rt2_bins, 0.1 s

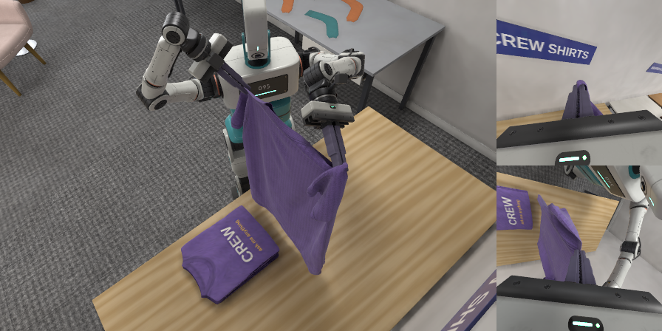R 370 -119 1453, 15 57 -80, -42 77 47, 2. L 724 28 1451, 94 -13 -32, 3 -90 44, 3. Base. Camera 1099 -248 2097, -57 8 -82, 26 96 -8

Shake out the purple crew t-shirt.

0 126 132 119 125 128 127 255 127 132 118 130 130 128 253 128 128 128
